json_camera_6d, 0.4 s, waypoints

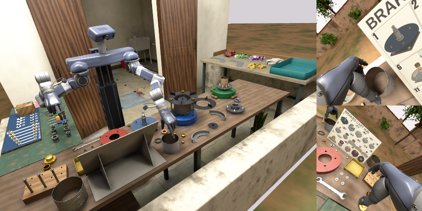R -580 53 1062, 9 88 47, 59 33 -74, 84, tips 15 -3 124, 24 96 126, 6 97 125, -10 40 66, -21 40 59. L 59 162 1073, 9 88 47, -55 -35 76, 72, tips 15 13 123, 15 -106 124, 6 -43 74, -10 -40 66, -21 -39 60. Base. Camera 782, -9 -88 -47
{"right": {"position": [-0.580, 0.053, 1.062], "rotation": [0.802, -0.346, 0.487, 0.590, 0.330, -0.737], "gripper": 0.084, "thumb": [0.015, -0.003, 0.124], "index": [0.024, 0.096, 0.126], "middle": [0.006, 0.097, 0.125], "ring": [-0.010, 0.040, 0.066], "little": [-0.021, 0.040, 0.059]}, "left": {"position": [0.059, 0.162, 1.073], "rotation": [-0.833, 0.327, -0.446, -0.545, -0.353, 0.760], "gripper": 0.072, "thumb": [0.015, 0.013, 0.123], "index": [0.015, -0.106, 0.124], "middle": [0.006, -0.043, 0.074], "ring": [-0.010, -0.040, 0.066], "little": [-0.021, -0.039, 0.060]}, "base": [0.000, 0.000, 0.000]}

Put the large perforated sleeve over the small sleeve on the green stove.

{"right": {"position": [-0.580, 0.053, 1.062], "rotation": [0.802, -0.344, 0.488, 0.590, 0.330, -0.737], "gripper": 0.085, "thumb": [0.015, -0.003, 0.124], "index": [0.024, 0.097, 0.126], "middle": [0.006, 0.097, 0.125], "ring": [-0.010, 0.040, 0.066], "little": [-0.021, 0.039, 0.059]}, "left": {"position": [0.062, 0.161, 1.074], "rotation": [-0.833, 0.326, -0.446, -0.545, -0.353, 0.760], "gripper": 0.072, "thumb": [0.015, 0.013, 0.123], "index": [0.015, -0.106, 0.124], "middle": [0.006, -0.043, 0.074], "ring": [-0.010, -0.040, 0.066], "little": [-0.022, -0.040, 0.059]}, "base": [0.000, 0.000, 0.000]}
